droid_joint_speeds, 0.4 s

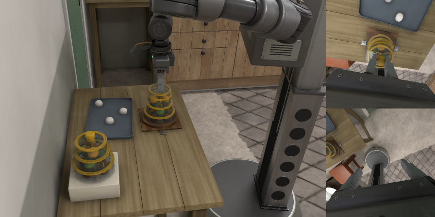R joints 133 28 -92 134 -75 40 -159, 352 -160 333, 0 0 -100, 0 -100 0, 110. L joints 112 34 -114 127 -70 7 11, 433 231 141, 0 0 -100, 19 -98 0, 23. Torso joints 725. Base. Camera 349 1200 687, 6 -83 -55, -100 -9 2

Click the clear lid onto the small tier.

[0.00, 0.00, 0.00, 0.00, 0.00, 0.00, 0.01, 0.00, -0.08, -0.01, -0.02, -0.02, 0.02, -0.09, -0.01, 0.81, 0.000, 0.000, 0.000, 0.000]
